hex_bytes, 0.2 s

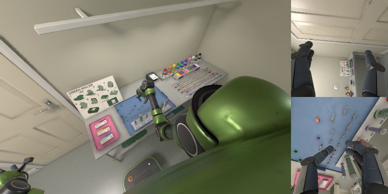R -25 751 546, 9 100 -4, 91 -9 -39, 29, tips 0 -24 145, 12 23 147, -12 23 147. L -642 511 24, -92 0 39, 0 100 0, 126, tips 0 75 145, 12 -74 147, -12 -74 147. Base. Head -33 52. Camera 899, 0 78 62, 100 0 0

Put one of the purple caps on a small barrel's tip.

7BE5ED8C37FD7F37E0C3A800800800800800800800800800800800800800800800000800800800800800800800800800800800800800800
